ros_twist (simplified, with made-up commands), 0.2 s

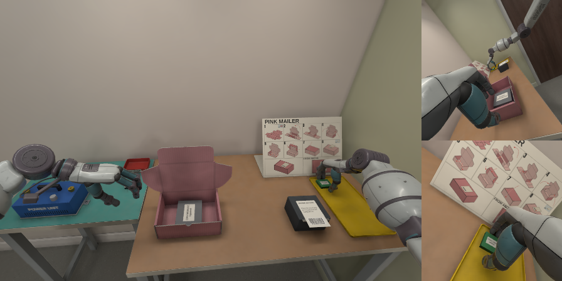R 938 -423 30, 1 0 -100, 97 25 1, 62, tips 21 17 153, 30 99 155, 6 99 154. L 567 359 200, 15 -32 -94, -39 85 -35, 50, tips 21 -23 153, 30 -93 154, 6 -93 155. Base. Head 9 32. Camera 193 14 686, 83 14 -53, 16 -99 0

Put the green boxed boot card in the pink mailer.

right_twist: {linear: {x: -0.025, y: -0.005, z: -0.007}, angular: {x: 0.00, y: 0.00, z: 0.00}}
right_gripper: {position: 0.062}
right_thumb: {thumb_x: 0.000, thumb_y: 0.000, thumb_z: 0.000}
right_index: {index_x: 0.000, index_y: 0.000, index_z: 0.000}
right_middle: {middle_x: 0.000, middle_y: 0.000, middle_z: 0.000}
left_twist: {linear: {x: 0.000, y: 0.000, z: 0.000}, angular: {x: 0.00, y: 0.00, z: 0.00}}
left_gripper: {position: 0.050}
left_thumb: {thumb_x: 0.000, thumb_y: 0.000, thumb_z: 0.000}
left_index: {index_x: 0.000, index_y: 0.000, index_z: 0.000}
left_middle: {middle_x: 0.000, middle_y: 0.000, middle_z: 0.000}
cmd_vel: {linear: {x: 0.000, y: 0.000}, angular: {z: 0.00}}
head: {pan: 0.00, tilt: 0.00}
